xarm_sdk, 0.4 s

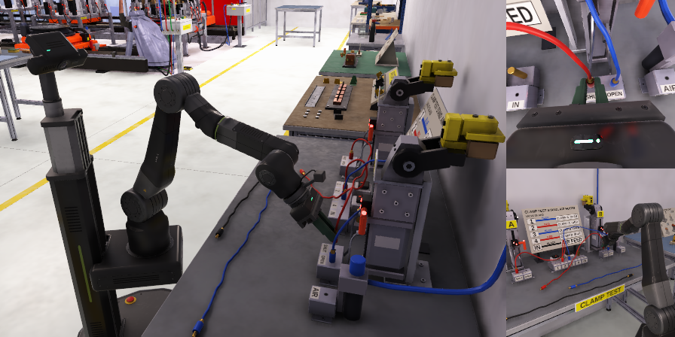R 578 -427 943, 63 -31 -71, -44 -90 0, 14. Base. Camera 249 -1301 1548, 13 90 -42, 99 -14 -1
arm.set_servo_cartesian([578.0, -426.6, 942.8, 179.9, -44.8, -26.1])
arm.set_gripper_position(108)
base.move(0.0, 0.0, 0.0)

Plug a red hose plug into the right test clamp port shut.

arm.set_servo_cartesian([578.0, -426.6, 933.4, 180.1, -47.0, -26.7])
arm.set_gripper_position(1)
base.move(0.0, -0.2, 0.0)
